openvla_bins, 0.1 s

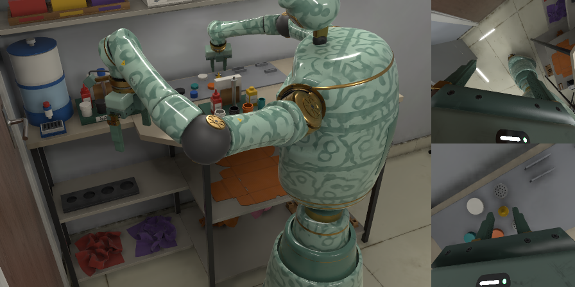R 14 -333 1969, 2 59 80, 99 -11 6, 40. L -195 -25 1062, 3 83 56, 39 -52 76, 110. Base. Camera 889, -3 -83 -56

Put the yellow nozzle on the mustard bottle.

128 130 129 128 128 128 93 128 128 128 128 128 128 255 128 128 128
